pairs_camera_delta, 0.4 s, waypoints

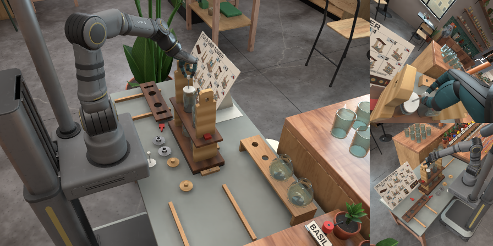R 16 -185 1213, 3 74 67, 98 10 -15, 4, tips 13 27 104, 14 48 105, 5 38 52. Base. Camera 1011, -3 -74 -67

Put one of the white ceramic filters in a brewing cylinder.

position x=+1 y=+25 z=+23 rotation rx=-2.0 ry=+0.5 rz=-1.2 grip=-4 thumb thumb_x=+1 thumb_y=+10 thumb_z=-3 index index_x=+2 index_y=-10 index_z=-3 middle middle_x=+0 middle_y=+0 middle_z=+0 | base forward=+0 left=+0 turn_left=+0.0
